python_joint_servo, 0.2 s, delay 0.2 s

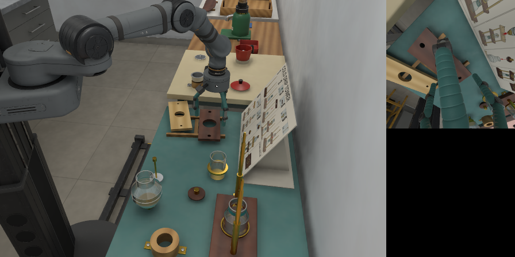R joints 18 -47 82 56 -13 49 -58, 616 178 809, -1 -1 -100, 96 -26 -1, 128. Torso joints 876. Base. Camera 308 -861 1564, 16 78 -60, 98 -21 0
arm.servo_j([0.313, -0.820, 1.439, 0.982, -0.227, 0.857, -1.019])
arm.gripper.move(0.128)
torso.move(0.876)
base.move(0.000, 0.000, 0.000)

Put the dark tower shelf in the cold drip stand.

arm.servo_j([0.268, -0.780, 1.491, 0.925, -0.227, 0.848, -1.011])
